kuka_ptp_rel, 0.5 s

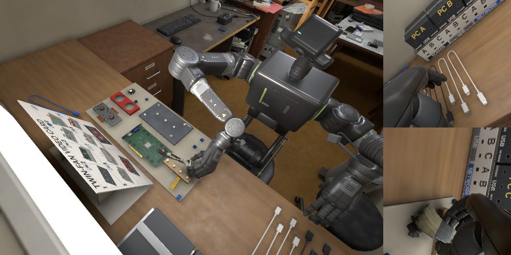R joints 122 24 -109 114 51 -82 39, 553 -95 851, 37 -62 -69, 76 63 -16, 32, tips 15 23 124, 21 70 125, 4 70 125, -13 67 122, -28 68 109. L joints 99 73 -50 133 82 -97 55, 420 282 957, 0 0 -100, -100 0 0, 96, tips 15 12 123, 21 -106 124, 4 -106 125, -13 -107 122, -28 -104 102. Torso joints 143. Base. Camera 829 60 1531, -48 -33 -81, -66 75 9

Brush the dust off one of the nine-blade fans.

R: PTP_REL {A1 0.63, A2 0.74, A3 -0.17, A4 1.45, A5 0.16, A6 -0.32, A7 0.52}
R: GRIP(17.3)
L: PTP_REL {A1 0.23, A2 -0.09, A3 0.11, A4 0.05, A5 0.15, A6 -0.23, A7 0.10}
